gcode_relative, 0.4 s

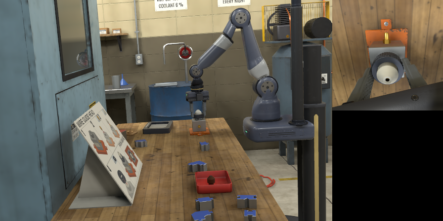R 407 1 96, 0 0 -100, -97 -24 0, 53. Base. Camera 504 2135 476, 3 -99 -16, -100 -2 -7

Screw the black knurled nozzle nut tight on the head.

G91 G1 X0.0 Y0.0 Z0.0 A0.0 B0.0 C-46.7 S43.3
